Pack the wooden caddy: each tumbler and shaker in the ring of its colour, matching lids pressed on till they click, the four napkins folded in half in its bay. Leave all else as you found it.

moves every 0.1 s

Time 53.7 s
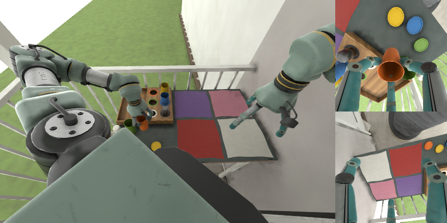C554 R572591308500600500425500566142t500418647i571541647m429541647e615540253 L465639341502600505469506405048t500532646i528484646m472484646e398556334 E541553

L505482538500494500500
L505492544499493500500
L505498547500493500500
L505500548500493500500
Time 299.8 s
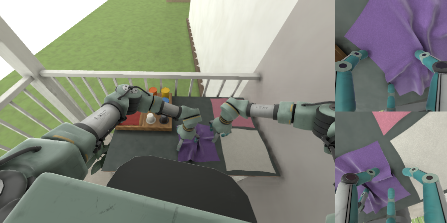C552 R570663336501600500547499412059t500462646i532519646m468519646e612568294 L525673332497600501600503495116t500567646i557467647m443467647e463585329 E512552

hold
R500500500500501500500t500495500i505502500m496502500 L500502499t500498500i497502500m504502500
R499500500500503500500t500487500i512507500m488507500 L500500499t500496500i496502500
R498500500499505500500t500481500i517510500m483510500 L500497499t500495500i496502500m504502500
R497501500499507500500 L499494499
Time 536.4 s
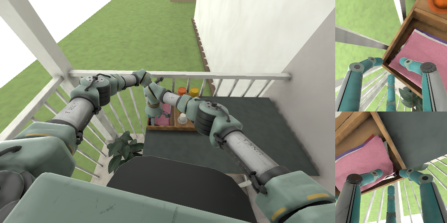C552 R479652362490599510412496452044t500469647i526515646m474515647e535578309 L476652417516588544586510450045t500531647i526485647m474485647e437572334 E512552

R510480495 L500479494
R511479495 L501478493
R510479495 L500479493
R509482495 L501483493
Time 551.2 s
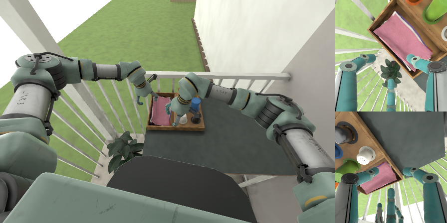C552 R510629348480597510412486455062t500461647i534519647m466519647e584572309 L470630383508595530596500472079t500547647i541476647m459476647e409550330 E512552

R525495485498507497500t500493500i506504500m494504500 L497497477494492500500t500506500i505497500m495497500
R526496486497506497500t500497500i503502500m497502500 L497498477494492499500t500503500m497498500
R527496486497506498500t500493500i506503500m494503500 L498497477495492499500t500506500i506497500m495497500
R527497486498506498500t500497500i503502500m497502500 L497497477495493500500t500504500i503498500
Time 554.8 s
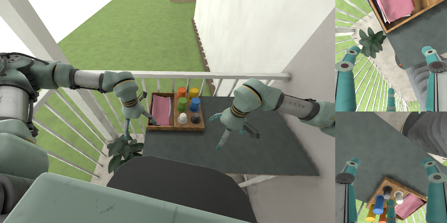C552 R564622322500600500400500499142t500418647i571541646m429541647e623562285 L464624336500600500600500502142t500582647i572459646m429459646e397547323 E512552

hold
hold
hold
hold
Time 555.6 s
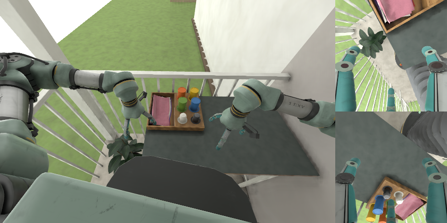C552 R564622322500600500400500499142t500418647i571541646m429541647e623562285 L464624336500600500600500502142t500582647i572459646m429459646e397547323 E512552

done
